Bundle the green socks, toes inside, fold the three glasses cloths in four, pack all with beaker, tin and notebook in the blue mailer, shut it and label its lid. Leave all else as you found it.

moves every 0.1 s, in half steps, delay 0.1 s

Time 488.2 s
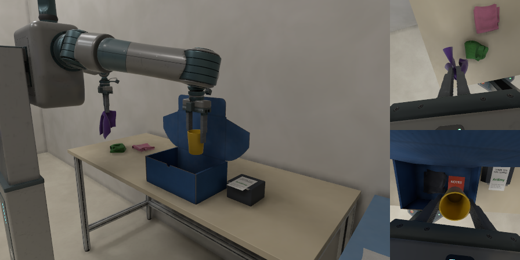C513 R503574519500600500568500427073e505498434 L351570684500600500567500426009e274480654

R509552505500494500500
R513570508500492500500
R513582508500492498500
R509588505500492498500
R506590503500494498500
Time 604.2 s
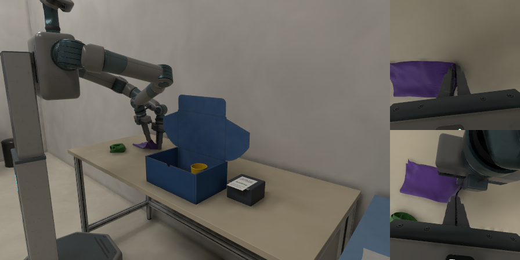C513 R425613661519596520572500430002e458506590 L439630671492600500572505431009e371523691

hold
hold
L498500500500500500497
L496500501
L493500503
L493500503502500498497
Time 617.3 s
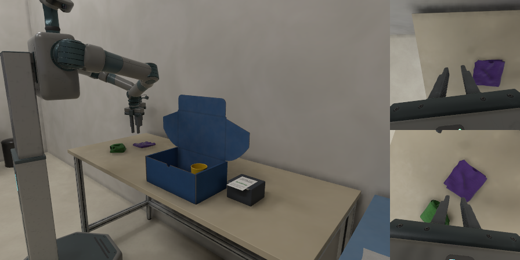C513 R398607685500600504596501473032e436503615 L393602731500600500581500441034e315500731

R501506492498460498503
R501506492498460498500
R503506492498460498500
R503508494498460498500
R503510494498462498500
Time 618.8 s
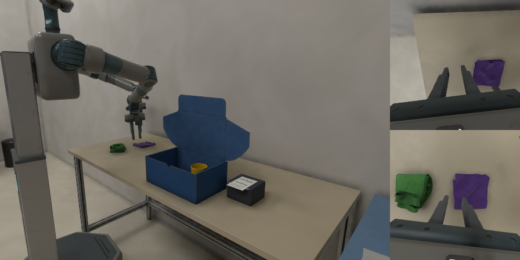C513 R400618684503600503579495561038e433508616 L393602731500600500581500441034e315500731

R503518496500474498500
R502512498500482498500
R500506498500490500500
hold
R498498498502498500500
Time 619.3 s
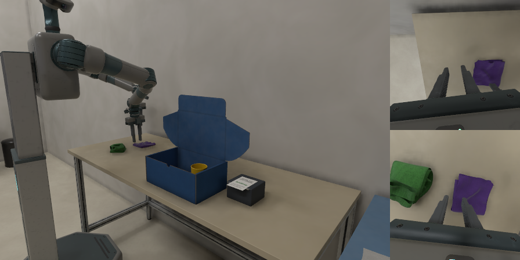C513 R400621684504600503570495572038e432510616 L393602731500600500581500441034e315500731

hold
hold
R500504498
R500510498
R500520500
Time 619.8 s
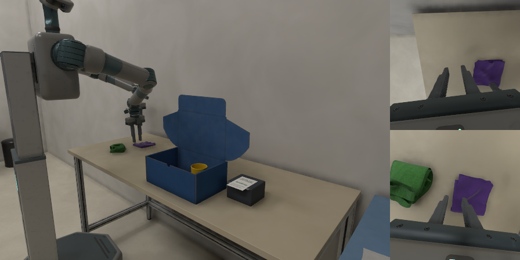C513 R400622684504600504569494572038e432511616 L393602731500600500581500441034e315500731

R500526502
R500530502
R500530502500502498500
R502524502e484534496
R500518500e489534492
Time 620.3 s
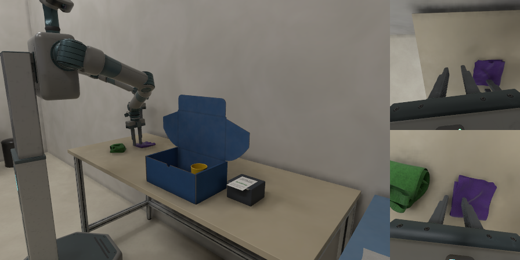C513 R400628685504600504570494572038e429517616 L393602731500600500581500441034e315500731

hold
R500502498502500500500
hold
hold
hold
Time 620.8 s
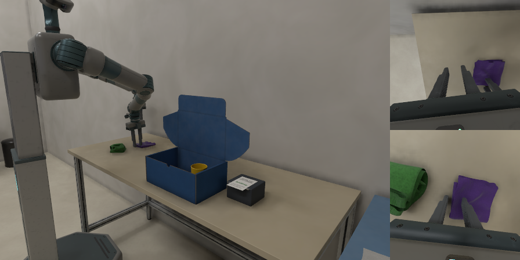C513 R400630685504600505570494571038e429519615 L393602731500600500581500441034e315500731

R501498496
R501500496
R501502496
R498504498
R498504498
R500504498
R500504498
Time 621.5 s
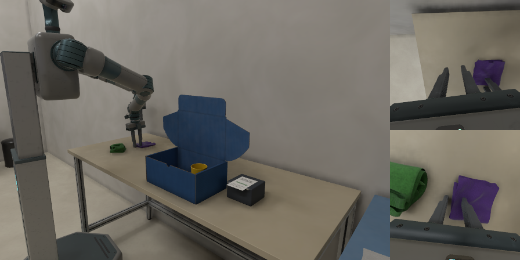C513 R400631685504600505570494571038e429520615 L393602731500600500581500441034e315500731

R500504498
R500504498500500500496
R502504500
R504502501502500498494
R506502503502500498496
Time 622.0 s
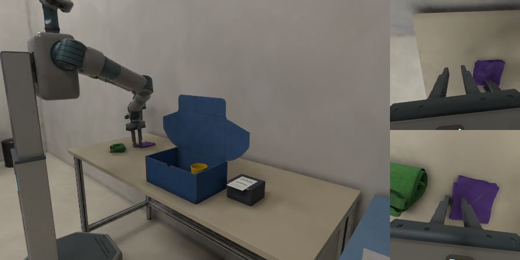C513 R400631685504600504570494572032e428521615 L393602731500600500581500441034e315500731

R508502503503500496494
R507502505
R506502503505500497494
R507502505
R506502503505500497496
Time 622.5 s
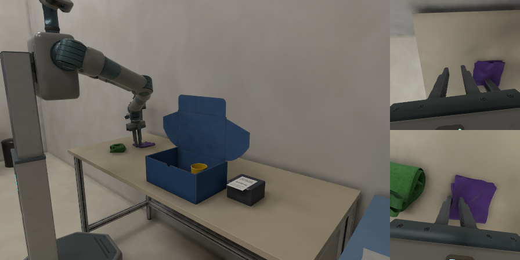C513 R401631686505600505569492572021e428520615 L393602731500600500581500441034e315500731

R508500503
R506502503503500496494
R508502503
R504500501505500497497
R504502501
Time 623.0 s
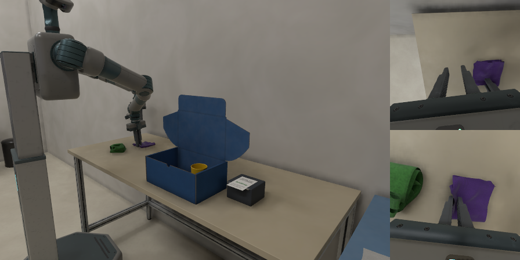C513 R402631687507599507569490572009e428520615 L393602731500600500581500441034e315500731

R502502498
hold
R502502498
hold
R502502498500500498505
hold
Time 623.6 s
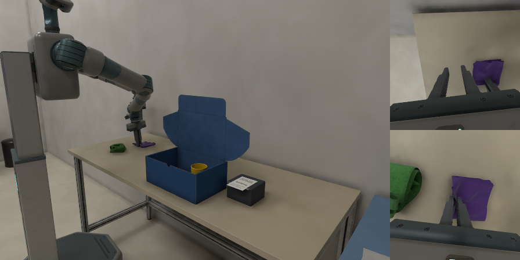C513 R403631688508599508569489571013e428520615 L393602731500600500581500441034e315500731

hold
R499502496502500500496
hold
hold
hold
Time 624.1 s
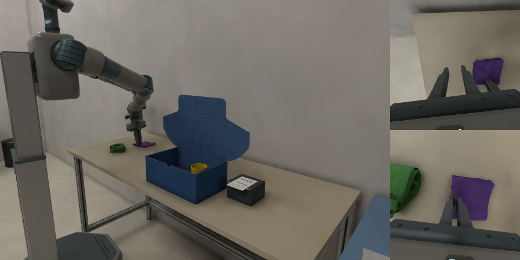C513 R403631688508599509569488571010e429520615 L393602731500600500581500441034e315500731

R502502498500500500497
R502500498
R504500501500500500497
R506500501
R504500501
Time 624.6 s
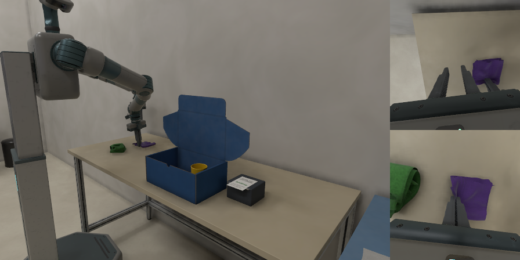C513 R403631688508599509569488571002e428520615 L393602731500600500581500441034e315500731

hold
hold
R501498496500500500504
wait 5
R500492498
R502486500498500502500
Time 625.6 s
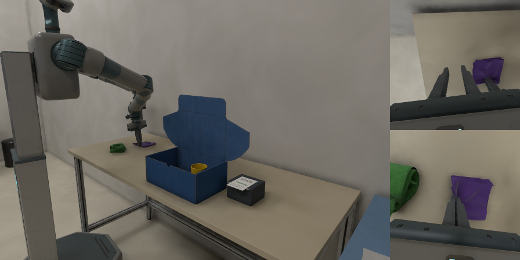C513 R404630688508599508569488571002e429520615 L393602731500600500581500441034e315500731

R506474501495500503500
R506466503495500503500
R505462505495500503500
R506464503495500505500
R506470503
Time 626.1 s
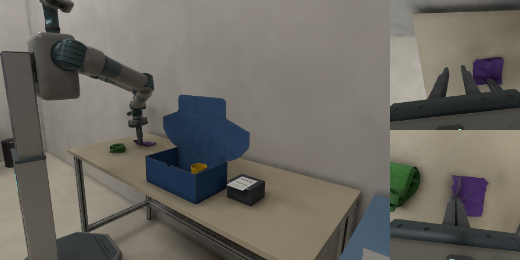C513 R405624690505600505569493572002e430517616 L393602731500600500581500441034e315500731

R504478501497500504500
R500486498
hold
hold
hold
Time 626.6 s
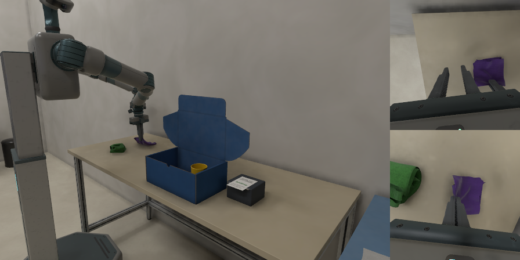C513 R405621690504600504569495572002e430515616 L393602731500600500581500441034e315500731

R505484497500502500500 L494494501500498500500
R513466496498502502500 L489490506500494500504
R523440493495504503500 L482482514500490500500
R530422490495506505500e529452494 L477478517500488500504
R533412485495510505500 L478476513500486500500
R530408474495514505500 L479478503500482500505
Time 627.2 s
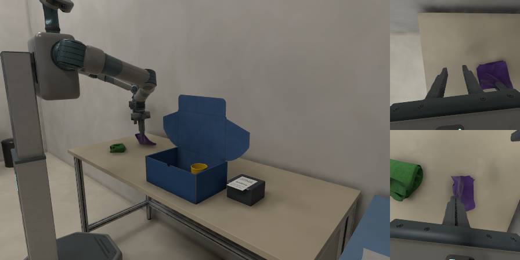C513 R410611689502600502572498570002e436507614 L390600734500600500584500446042e311498732

R526410461497522504500 L483478493500478500500
R526410449500528502500 L482478487502474500505
R525412439500532500500e559436454 L481478481502472500500
R524414433498532500500e556434451 L479480477500470500506
R523422427498534500500e552440449 L475482474500470500500
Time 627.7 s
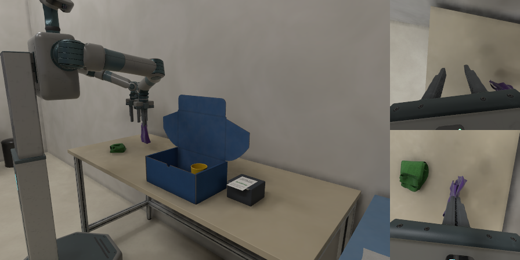C513 R416591680501600501584499555002e450493605 L386595732500600501593500462058e306497732

R521430422498534502500e550450445 L473486476500472500504
R520442420498532502500e549458440 L474490472500474500500e484496502
R520452418498532502500e545466440 L474496470500474502505
R517460413498532500500e541468437 L475496462500474502500
R513464409500532500500e542472431 L476498456500476500505
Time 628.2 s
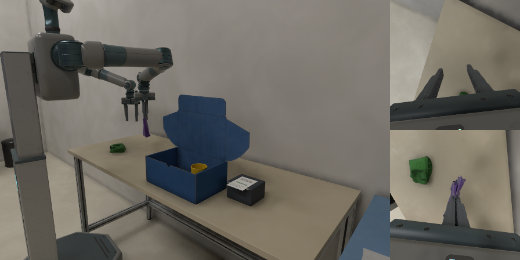C513 R421577663500600500595500532002e461482591 L380593727500600500599500484067e301495733

R508468402500532500500e541472427 L477498448500478500500
R507468398498532502500 L480496443500478500505
R505472394498532502500 L481498439500478500500
R508474392498532502500 L483498437500476500504
R508480392498530500500 L485498435498476500500
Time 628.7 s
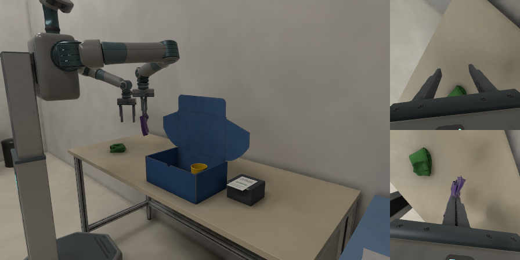C513 R423570642500600500600500507002e470476573 L376593715500600501600500501081e298497733

R510484392498530500500 L487498435498478500505
R513488395498530500500e527488411 L487498437500478500500
R519490398500532500500e524490406 L488498442500478500504
R521492400500530500500e520496404 L490498444500480502500
R523496398498528502500e516496401 L490500446500482502504
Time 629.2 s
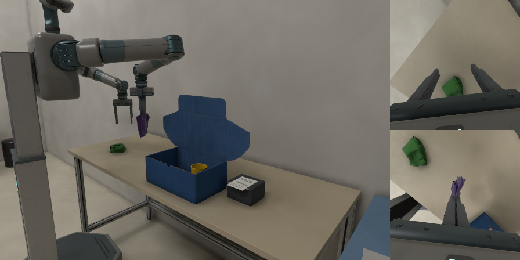C513 R426567619501600500599499483002e476474552 L373593702500600500598500519090e299499733

R525496399498526502500e513500395 L490502446500482500500
R527496399498526500500 L492504446500482500504
R527496397500526500500 L494504447500482500500
R531496397500526500500 L493504449500482500504
R536498402500526500500 L495506451500482500500
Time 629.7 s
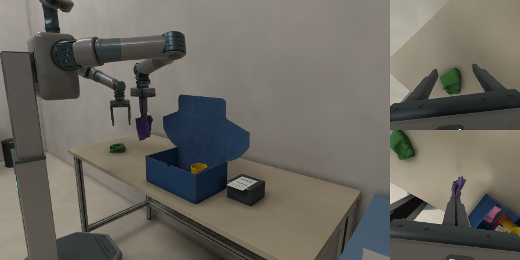C513 R432567596500600500593500464002e477474526 L372594690500600500594500533102e303502732

R540498405498526500500 L494506455498484500503
R545498410498526500500e477500377 L498506457498484500500
R551498414498524500500 L497504463500484500503
R558500419498520500500 L499504465500486500500
R564500422498514500500 L499504467500490500500
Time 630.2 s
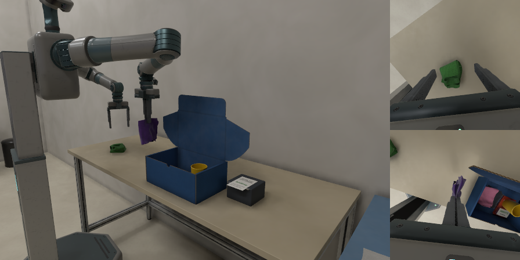C513 R442567576499600500584500446002e472476497 L371596681500600500589500545108e307505731

R569500425500512498500 L500504472500492500500
R573500426500510498500 L502502474500492500505
R575500426500510498500 L501502476500492500500
R577500428498512498500 L501502476500492500500
R576500432498512498500 L501504476500492500500
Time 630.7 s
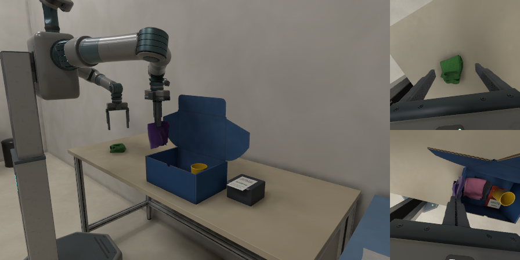C513 R459567559499600500579501439002e461479475 L372597675500600500586500551113e311508730

R576502434498510500500 L501506476500492500505e523510495
R572504436500510500500e468508455 L501506476500492500500e523510495
R569506439500510498500 L499506476500492500503e521510495
R565518443 L499508476500490500500
R558532446 L500512474500490500503
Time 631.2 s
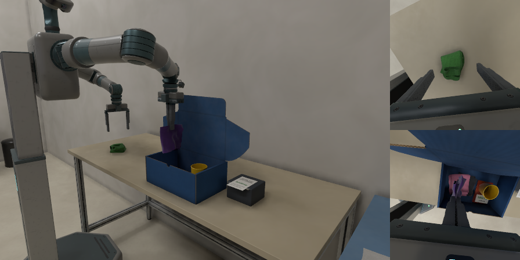C513 R476568545499600500574500432002e453482464 L372598670499600500582500557121e315511728

R552550449 L500516474498490500500
R547558456 L501516476500492500500
R537552467 L499514482500492500500
R525536477 L498510488
R512518488 L497504493
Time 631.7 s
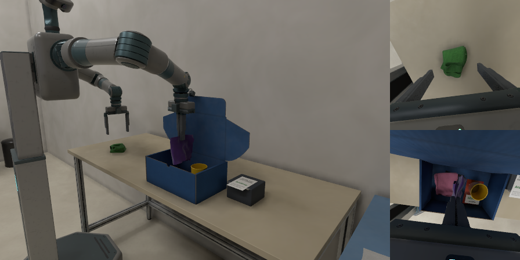C513 R487580535500600500573500432002e452484463 L373601664499600500578501562124e319515726

hold
hold
hold
hold
hold
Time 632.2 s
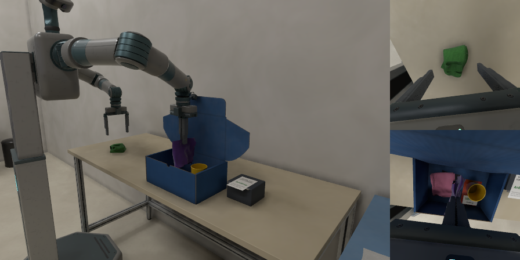C513 R488581534500600500573500432002e452484462 L373602664499600500578501563124e319516726

R498496502 L497500504
R495496505 L495500505
hold
hold
hold
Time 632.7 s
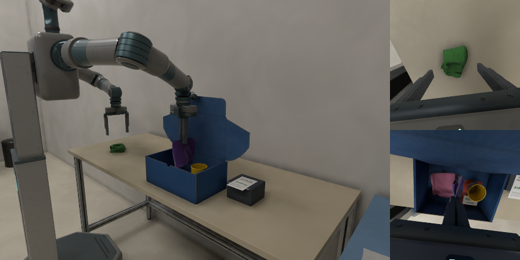C513 R488581534500600500573500432002e452484463 L373602664499600500578501563124e318515726

hold
hold
hold
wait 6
R498506500
R498518498
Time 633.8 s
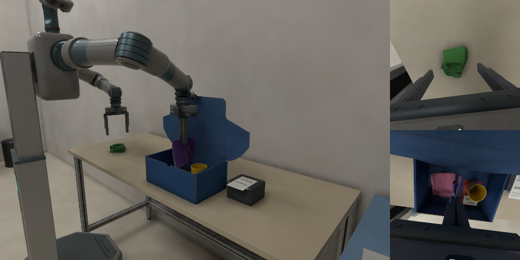C513 R488581534500600500573500432002e452484463 L373602664499600500578501563124e318515726

R500536498
R501548496500502500500
R501556496
R498558498
R493558503
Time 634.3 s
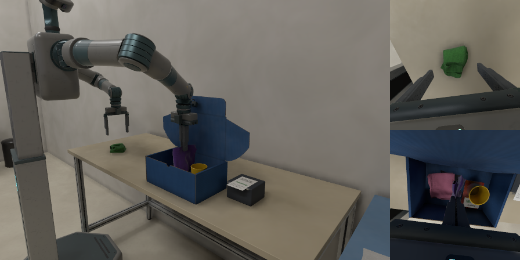C513 R489592534500600500573500431002e455486466 L373602664499600500578501563124e318515726

R486554510
R479552517
R475548523498500498500
R470546524497500495500
R468544526497500495500
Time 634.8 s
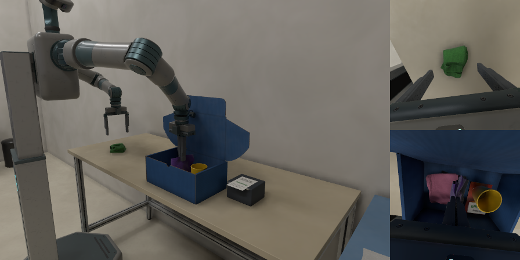C513 R485605537501600498573498431002e459489472 L373602664499600500578501563124e318515726

R468544528497500493500
R465542529495500493500
R465542531495500493500
R465540531495500495500
R465540531495500495500
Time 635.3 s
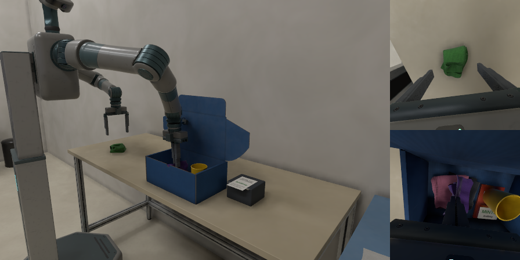C513 R478615544505600495573493432002e464494482 L373602664499600500578501563124e319515726

R465538531495500495500
R465536529495500493500
R468532526
R475524521497500495500
R482516516
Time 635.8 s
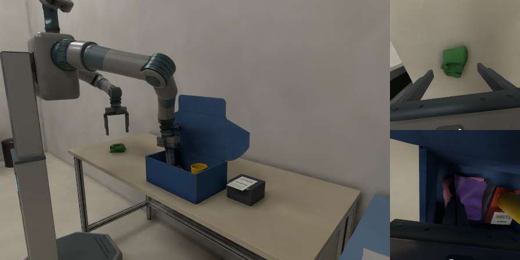C513 R471623550509599491572487432002e468501491 L373602664499600500578501563124e319515726

R489508508e509504523
Re506500515
hold
hold
R498498500
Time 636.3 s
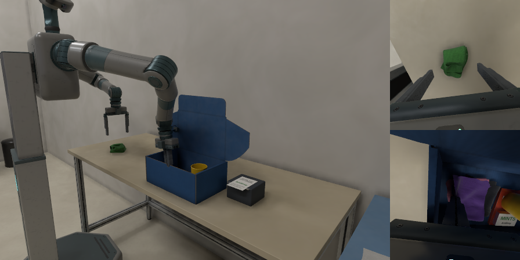C513 R470624551510599491572487432002e469501494 L373602664499600500578501563124e319515726

R498498500500500500510
R498498502500500500505
R495496503502500500504
R493496505504500503500
R491496505505498505513
R491496505
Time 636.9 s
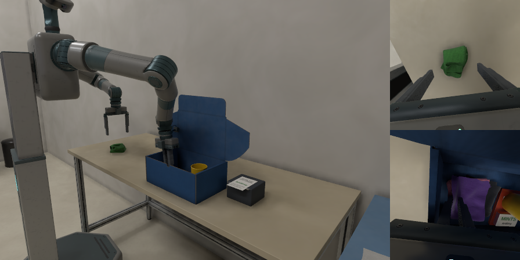C513 R470624552509599492572488432020e469501493 L373602664499600500578501563124e319515726

R493496505504500503500
hold
hold
hold
R496482499504500503500 L498512502500502498500
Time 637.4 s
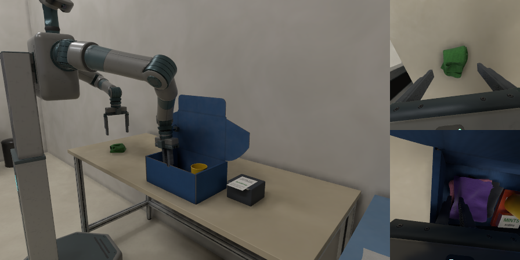C513 R469624552507600494573491432020e469501492 L373602664499600500578501563124e319515726

R494462501507500507500 L497524506500506498500
R494436501509500509500 L495540507500510498500
R494416499508500511500 L493546509498514498500
R497402495 L493544509500512498500
R497396492e479454450 L495538509500510500500
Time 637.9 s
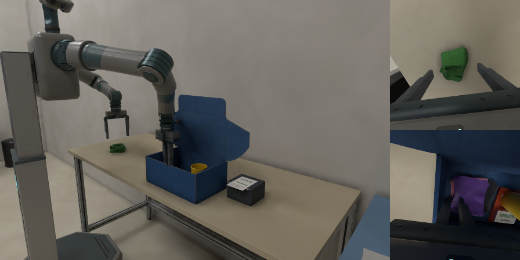C513 R469610552501600500573499432020e465494483 L372610666500600500582500557124e316519726

R500394486e477458452 L495532507500508500500
R503396482e475462452 L495528507500508500500
R503402480e473468452 L495526505500508498500
R501410480500500500500e473476460 L495522505500506498500
R500428486 L497516504500506500500
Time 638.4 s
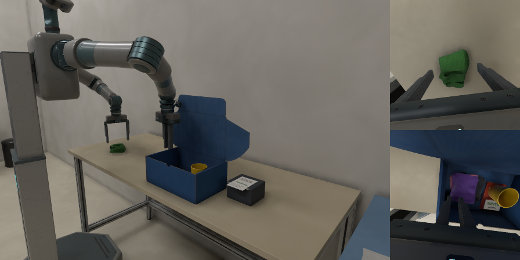C513 R469588548500600500573500432020e459486471 L372617668500600500586500552124e315521725

R499448492 L498512502
R501472496
R500486498
L498500502
hold
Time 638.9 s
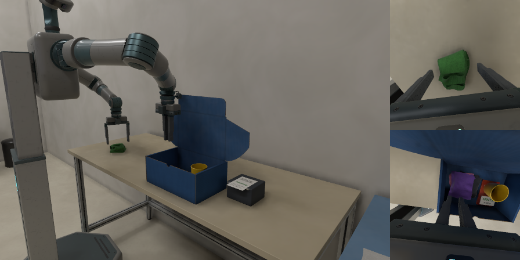C513 R470581547500600500573500432020e457484468 L372619668500600500587500550124e316522725

hold
L496506499
L496516497
L496530497
L498538498
L498542498
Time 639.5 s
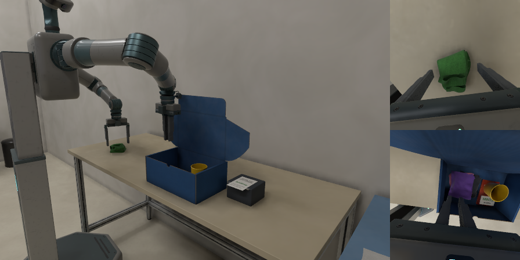C513 R470581547500600500573500432020e457484468 L372623668500600500587500550124e316525723

L498540498
L498532498
L498524500500502498500
hold
L498504500
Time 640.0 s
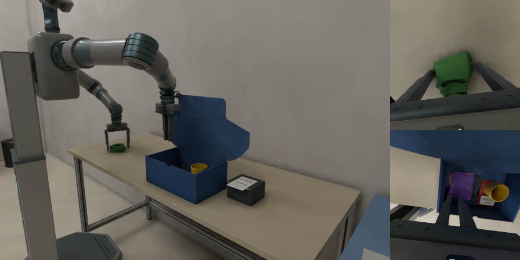C513 R470581547500600500573500432020e457484468 L372630667500600500587500550124e316528722

hold
hold
L498498500500500500497
hold
L498498502500500500497
hold
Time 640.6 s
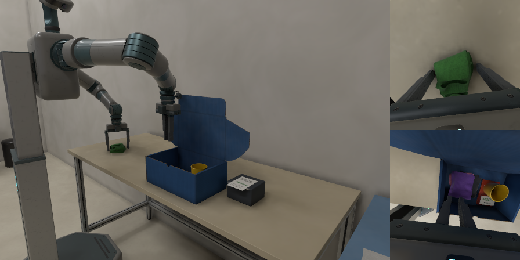C513 R470581547500600500573500432020e457484468 L372630667500600500587500549118e316529722

hold
L498500500
L498500500500500500497
hold
L496498499500500500497
hold
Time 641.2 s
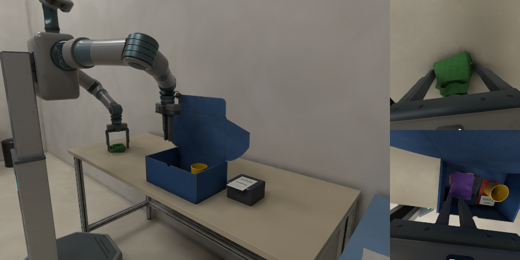C513 R470581547500600500573500432020e457484468 L372630667500600500587500549112e316529722

L498498500500500500497
hold
L498500500500500498497
Le504494503
L496500499500500500497
